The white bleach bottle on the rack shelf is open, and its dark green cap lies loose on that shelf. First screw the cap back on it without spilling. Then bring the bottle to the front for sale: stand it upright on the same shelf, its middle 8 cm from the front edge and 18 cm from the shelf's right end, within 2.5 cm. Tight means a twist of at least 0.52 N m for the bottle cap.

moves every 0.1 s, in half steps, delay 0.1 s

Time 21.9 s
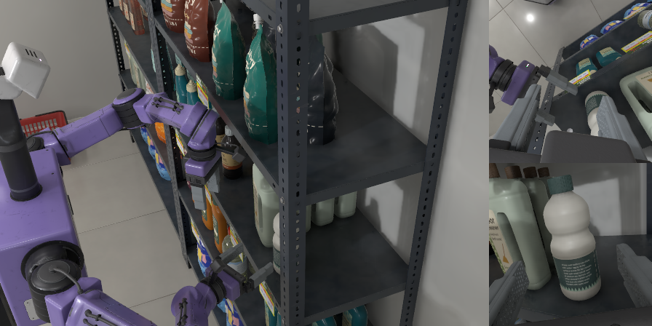C536 R497771527571500571571501429094e461727417 L469731537500600500539500592062e419701600

hold
hold
hold
hold
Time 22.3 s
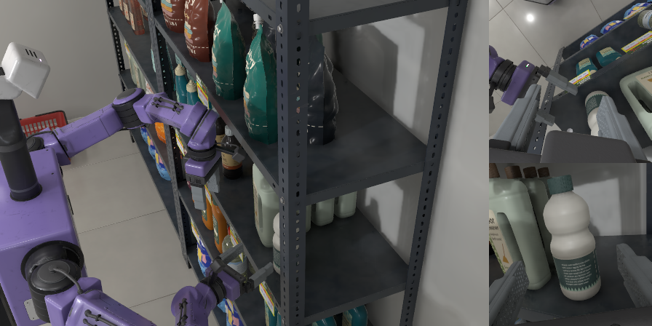C536 R497771527571500571571501429094e461727417 L469731537500600500539500592062e419701600

done
